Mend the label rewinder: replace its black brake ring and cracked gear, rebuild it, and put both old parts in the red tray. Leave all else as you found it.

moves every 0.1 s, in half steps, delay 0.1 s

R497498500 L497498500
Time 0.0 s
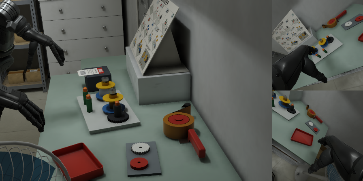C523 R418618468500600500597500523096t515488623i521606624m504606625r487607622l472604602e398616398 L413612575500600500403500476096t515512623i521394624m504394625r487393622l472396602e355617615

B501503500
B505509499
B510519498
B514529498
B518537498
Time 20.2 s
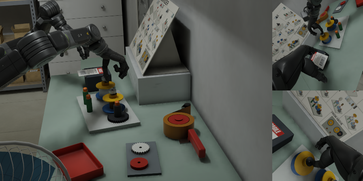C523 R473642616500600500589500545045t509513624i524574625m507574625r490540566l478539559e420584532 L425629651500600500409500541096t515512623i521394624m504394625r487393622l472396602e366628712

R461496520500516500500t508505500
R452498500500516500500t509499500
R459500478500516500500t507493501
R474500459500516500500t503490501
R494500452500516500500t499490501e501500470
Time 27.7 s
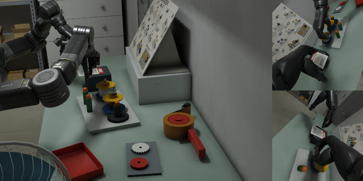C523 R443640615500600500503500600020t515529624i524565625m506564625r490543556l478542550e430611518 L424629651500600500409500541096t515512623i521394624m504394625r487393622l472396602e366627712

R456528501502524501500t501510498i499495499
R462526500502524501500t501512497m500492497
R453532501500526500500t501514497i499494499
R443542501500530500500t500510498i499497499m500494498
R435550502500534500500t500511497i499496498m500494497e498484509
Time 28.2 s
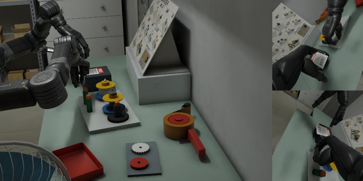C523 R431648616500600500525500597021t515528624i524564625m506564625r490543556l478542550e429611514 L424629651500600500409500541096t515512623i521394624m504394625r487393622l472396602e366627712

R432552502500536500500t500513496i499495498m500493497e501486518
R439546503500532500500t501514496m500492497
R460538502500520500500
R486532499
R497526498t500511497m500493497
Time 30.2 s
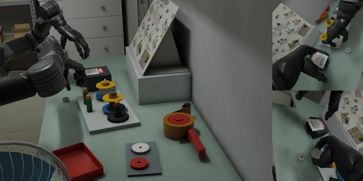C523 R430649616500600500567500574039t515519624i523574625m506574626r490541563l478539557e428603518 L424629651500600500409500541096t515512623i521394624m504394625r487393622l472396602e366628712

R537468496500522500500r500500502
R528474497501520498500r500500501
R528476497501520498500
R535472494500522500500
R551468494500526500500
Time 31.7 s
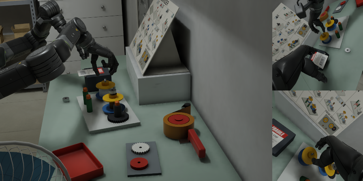C523 R462636613500600500596500529040t515519624i523574625m506574626r490540566l479539559e426595527 L424629651500600500409500541096t515512623i521394624m504394625r487393622l472396602e366627712

R498538499
R498548499
R498538499502500501500t500503500i500499500m501497499
R497526498t500505500i500496500m501495499
R497512498500500500500m500495500
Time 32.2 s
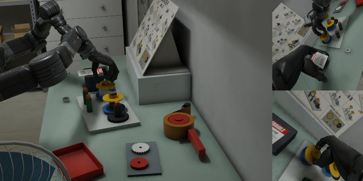C523 R462645614500600500596500529037t515520624i523574625m506573625r490540566l479539559e427599527 L424629651500600500409500541096t515512623i521394624m504394625r487393622l472396602e366627712

Rt500504500i500496500m500496500
R498500499t500503500i500496500m500496500
Rt500503500m500495500
Rt500501500i500496500
Rt500499500i500497500m500501500
Ri500496500
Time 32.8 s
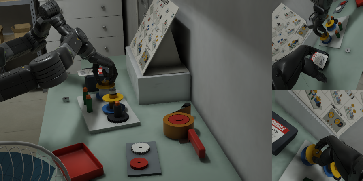C523 R462646614500600500596500529027t515525624i523567625m506566625r490540566l479539559e428600527 L424629651500600500409500541096t515512623i521394624m504394625r487393622l472396602e366627712

Rt500504499i500501500m500498499
Rt501510498i500499499m500495499r500500498l500500499
Rr500500497l500500497
R498488496t500507499i500497499
R500472497t500508499m500495499r500500497l501501497
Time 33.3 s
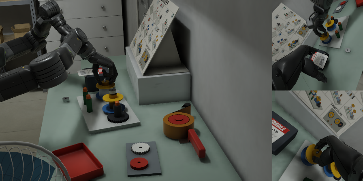C523 R462646614500600500596500529025t515526624i524566625m506566625r490540564l479539558e428600527 L424629651500600500409500541096t515512623i521394624m504394625r487393622l472396602e366627712

R500456497t500509498i499496499m500494498r500500497l501501498
R498444499l501501498e488472506
R508448486t501510498i499495500m499493498r500500497l500500498
R528464464l500500498
R551482441t501511498i500495499r500501497l500500498
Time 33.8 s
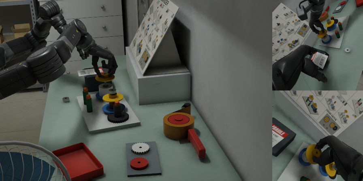C523 R463636613500600500596500529024t515526624i523566625m507566625r490540560l479540554e426596527 L424629652500600500409500541096t515512623i521394624m504394625r487393622l472396602e366627712

R568490424l500501498
R573494417t500512497r500501498
R576494417l500501499e499514453
R573504420t500513497m500493497r499501499l500501499e497514459
R569522422t501514496i499494498m500492496
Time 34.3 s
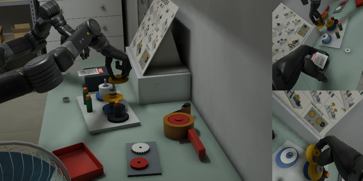C523 R479634596500600500596500529024t515526624i524565625m506566626r490541557l478541552e426599516 L424629651500600500409500541096t515512623i521394624m504394625r487393622l472396602e366628712

R564542431r500501499
R564554444m500492497r500501499
R567560466i499495499
R571566494
R565566511
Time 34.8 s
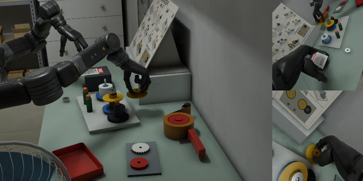C523 R497644580499600500596501529024t515526624i524565625m506565625r490543556l478542551e427607510 L424629651500600500409500541096t515512623i521394624m504394625r487393622l472396602e366628712

R554562515
R535550510
R513540506e506518518
R500530500
R497524498
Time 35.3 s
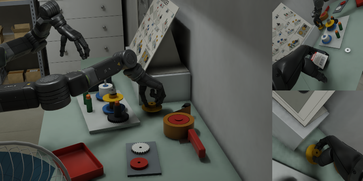C523 R509659583499600500596501529024t515527624i523565625m506566625r490543556l478542551e430616519 L424629651500600500409500541096t515512623i521394624m504394625r487393622l472396602e366627712

R497516498 L507500488500498500500
R498510499 L522502472500494500500
Rt500507499i500497500m500496499 L543504452500488500500
Rt499500500i500499500m500499500 L558508433500484500500
R498496499t500499500i500501500m500501500 L567510421500482500500
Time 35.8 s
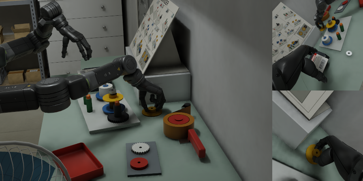C523 R509664583500600500596500529024t515526624i524565625m506566625r490543556l478542551e431617518 L429630647500600500407500537096t515512623i521394624m504394625r487393622l472396602e372627709

R498494499t500499500i500502500m500502500 L571510416500480500500
R498486499t500499500i500503500m500503500 L573508417501480498500e573482430
R497472498t500498500i500503500m500503500 L573510417501480498500
R496456499t500492500i500509500m500509500r500500503l501498502 L571508419500480497500
R497446500t500487500i500513500m500513500r500499504l500499503 L567510421498480499500
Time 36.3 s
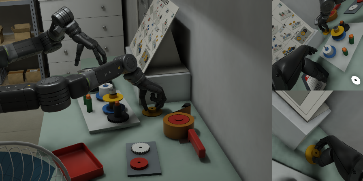C523 R509661583500600500596500529030t515524625i524568625m506569625r490543556l478542551e430616518 L447633627499600500402499521096t515512623i521394624m504394625r487393622l472396602e391623692

R497444500t500497500i500504500m500503500r500498507l501498506 L559508432500484497500
R497450500t500496500i500504500m500504500l500499504 L546506447501488498500
R497466500t500494500i500506500m500506500r500500504 L528502468501492498500
R497482500t500493500r500500502l500500502 L511500486
Rr500500502 L501498498498498499500
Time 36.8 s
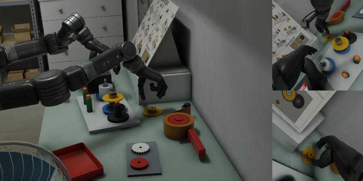C523 R509650583500600500596500529051t515514625i524579626m506580626r490541563l478540557e430612520 L461635611499600501400499509096t515512623i521394624m504394625r487393622l472396602e402621675

L499498502
Rr500500502l500500501
hold
hold
R496498502l501499501 L498498503
hold
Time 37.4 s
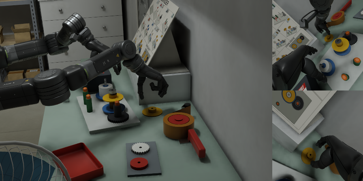C523 R509649583500600500596500529060t515509625i524584625m506584626r490541566l478540559e430611520 L462635611500600500400500508096t515512623i521394624m504394625r487393622l472396602e402621675

R498498503
hold
hold
hold
L497518500
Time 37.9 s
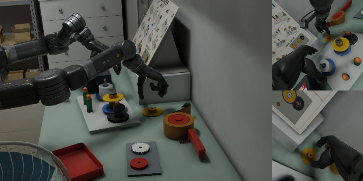C523 R509650583500600500596500529060t515509625i524584625m506584626r490541566l479539560e430611520 L462635611500600500400500508096t515512623i521394624m504394625r487393622l472396602e402621675

L497540500
L497562500
L497570500e493538515
R497496500 L497574500
L496572502
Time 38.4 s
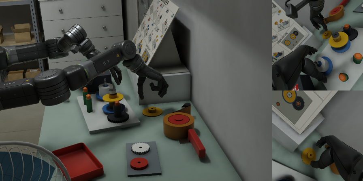C523 R509650583500600500596500529060t515509625i524584625m506584626r490541566l479539560e430612520 L462648611500600500400500508096t515512623i521394624m504394625r487393622l472396602e401627677

L497560500
L497544500t500498501i500502501m500503500r500503500l500502501
L497526500t500496501i500505501m500505500r500505500l500503502
L499512502t500496501m500505500r500505500
Lt500494501i500506500m500505500r500505500
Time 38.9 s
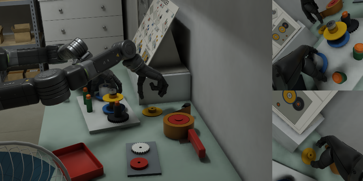C523 R509649583500600500596500529060t515509625i524584625m506584626r490541566l479539560e430611520 L461660611500600500400500508096t515509624i521398625m504397625r488397622l472398603e399635679

L498500499t500494500i500505500m500505500r500505500l500503502
Lt500495500i500505500m500505500r500505500l500504502
Lt500496500i500506500m500499500r500505500
Lt500495500i500501500m500499500r500505500l500502501
Lt500499500i500501500m500501500r500505500l500503501
Lt500489501i500506501m500504500r500502500l501505502
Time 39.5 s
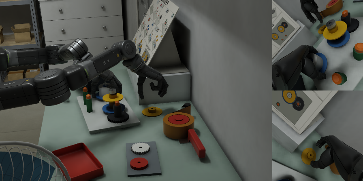C523 R509649583500600500596500529060t515509625i524584625m506584626r490541566l479539560e430611520 L462661611500600500400500508084t515501624i521404625m504400625r487405621l472403606e399636679

Lt500479501i500513501m500507500r500503500
Lt501472499i499517501m500509500r501504501
Lt500473499i499516501r501505501
Lt500473499i499517501m500509500l500501501
L499490502r501504500
L499476502
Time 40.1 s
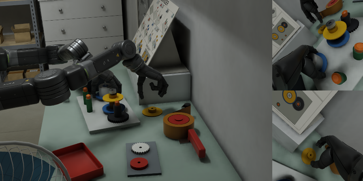C523 R509649583500600500596500529060t515509625i524584625m506584626r490541566l479539560e430611520 L461661611500600500400500508081t516499625i521405625m504402625r487405622l473407608e399636679

L497458500
L497444500
L497434500
L497430500e506458492
R487492497e496494492 L497430500
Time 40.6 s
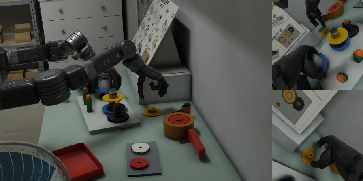C523 R509649583500600500596500529060t515509625i524584625m506584626r490541566l479539560e430611520 L461651611500600500400500508081t516499625i521405625m503402625r488405621l473410609e400630678

R468480492e493482477 L497432500
R445462490 L486442512
R425450492 L468458534
R417444506 L449472559500502500500
R421442529 L436478575
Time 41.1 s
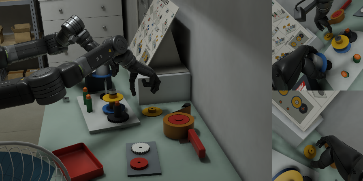C523 R500644581500600500596500529060t515509625i524584625m506584626r490541566l479539560e427607512 L459637614500600500400500508081t516499625i521405625m503402625r488405621l473410609e400622679

R425454553 L429484584500502500500
R423472572e498470532 L426486587500504500500
R423490579e501474541 L425486586
R423498579e501480547 L424484583
R424502577e502484550 L426482582502502501500
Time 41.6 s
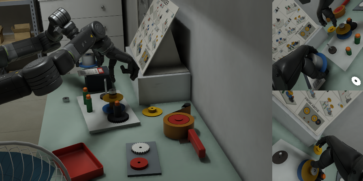C523 R480635594500600500596500529060t515509625i524584625m506584626r490541566l479539560e426599515 L442633634501600500401501510081t516499625i521405625m503402625r488405621l473410609e386624698

R428502576 L430484580502504501500
R437502565 L438486569
R450500550 L451488553t499473499m502509501r500505501
R469500529 L468492531
hold
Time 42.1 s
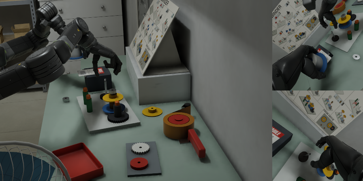C523 R464636612500600500596500529060t515509625i524584625m506584626r490541566l479539560e426596526 L426630653501600500401501512081t516499625i521406625m504402625r487405621l473410609e368625711

R496498499
Lm500509500r501504500
L498496499
R498500499
R498516499
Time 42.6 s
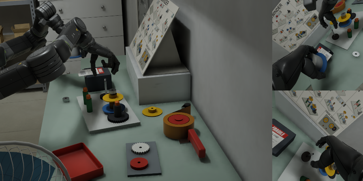C523 R462636614500600500596500529060t515509625i524584625m506584626r490541566l479539560e426596528 L424629654500600500401500512080t515499625i521406625m504402626r487405622l473410609e366625712

R498538496
R498558496e508522496
R500570497
R498574499
R498570496
